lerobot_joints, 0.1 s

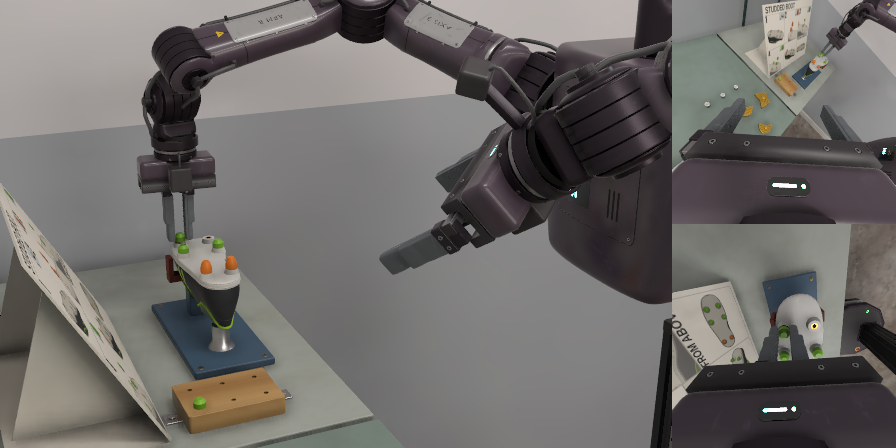R joints 125 45 -146 67 -71 33 -163, 557 -462 152, 1 -1 -100, -100 3 -1, 16. L joints 65 82 -29 119 -65 36 -72, 456 204 377, 36 -75 -55, -72 -60 36, 110. Torso joints 725. Base. Camera 808 945 656, -32 -89 -33, -94 34 -1
{"right_j1.pos": 125.0, "right_j2.pos": 44.6, "right_j3.pos": -146.4, "right_j4.pos": 66.6, "right_j5.pos": -71.2, "right_j6.pos": 33.4, "right_j7.pos": -162.9, "right_grip.pos": 14, "left_j1.pos": 65.2, "left_j2.pos": 82.3, "left_j3.pos": -29.1, "left_j4.pos": 118.7, "left_j5.pos": -65.4, "left_j6.pos": 35.6, "left_j7.pos": -72.1, "left_grip.pos": 100, "t1.pos": 725.0, "forward.pos": 0.0, "left.pos": 0.0, "turn_left.pos": 0.0}

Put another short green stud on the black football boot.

{"right_j1.pos": 123.0, "right_j2.pos": 45.4, "right_j3.pos": -142.7, "right_j4.pos": 65.2, "right_j5.pos": -73.9, "right_j6.pos": 31.4, "right_j7.pos": -147.5, "right_grip.pos": 0, "left_j1.pos": 65.2, "left_j2.pos": 82.2, "left_j3.pos": -29.1, "left_j4.pos": 118.6, "left_j5.pos": -65.5, "left_j6.pos": 35.6, "left_j7.pos": -72.1, "left_grip.pos": 100, "t1.pos": 724.9, "forward.pos": 0.0, "left.pos": 0.0, "turn_left.pos": 0.0}
